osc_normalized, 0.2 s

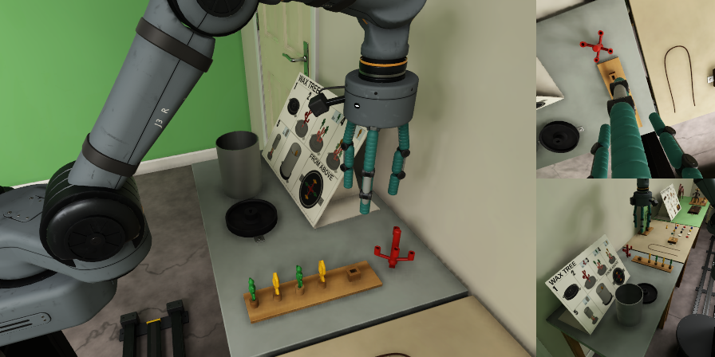R 589 -45 1024, -2 0 -100, 40 -92 0, 72. Base. Camera 308 -492 1389, 20 82 -54, 96 -28 -7

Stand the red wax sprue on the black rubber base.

[0.187, 0.103, -0.140, 0.007, 0.004, 0.200, 0.35, 0.000, 0.000, 0.000]
